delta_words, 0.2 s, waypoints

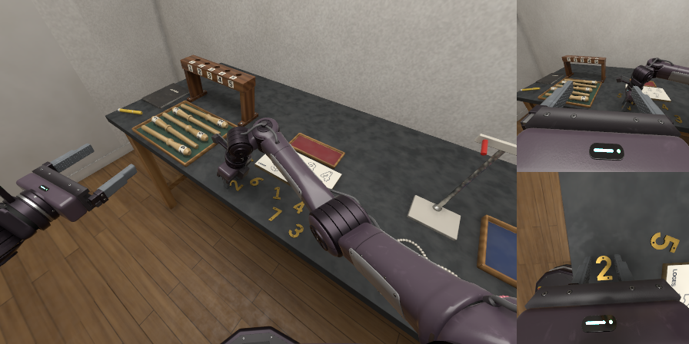R -92 581 478, -21 97 16, 59 0 81, 42. L -309 315 312, 42 7 90, 90 8 -43, 110. Camera 598, 0 75 67, 100 0 0

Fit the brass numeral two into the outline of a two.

R down 5 away 1 tipaway 0 L right 0 tipaway 0
